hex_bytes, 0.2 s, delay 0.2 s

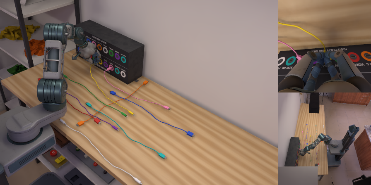R -230 944 1516, 35 88 32, 0 -34 94, 0, tips 0 -10 160, 14 0 159, 0 6 158, -11 0 158. Base. Camera 1026, 3 62 79, 100 -5 0

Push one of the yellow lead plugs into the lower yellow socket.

7DF82581E7A179D800FFF800800800800800800800800800800800800800800800
